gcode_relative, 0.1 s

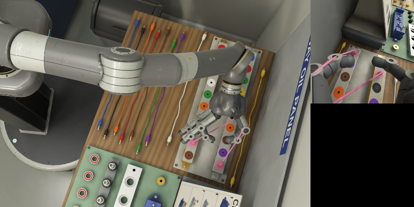R 738 -175 136, -3 -82 -57, -99 -5 12, 34, tips 0 -27 158, 30 124 157, 0 30 160, -30 123 158. Base. Camera 543 -364 1408, -2 23 -97, 99 10 0

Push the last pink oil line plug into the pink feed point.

G91 G1 X-6.8 Y-11.4 Z-12.9 A0.0 B1.8 C-1.0 S44.9
M100 (middle) 0.0 -1.1 0.1
